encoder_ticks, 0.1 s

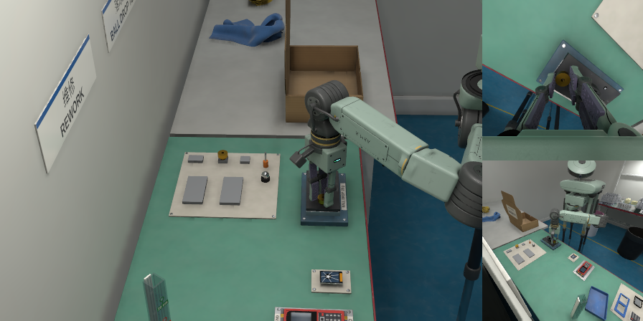R joints -69 101 75 127 72 96 -84, 591 24 61, 0 0 -100, 40 -92 0, 24. Torso joints 568. Base. Camera 892 1244 1059, -8 -81 -58, -99 13 -4
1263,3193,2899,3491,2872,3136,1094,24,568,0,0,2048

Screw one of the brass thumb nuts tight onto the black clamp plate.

1268,3173,2890,3492,2883,3154,1429,19,569,0,0,2048
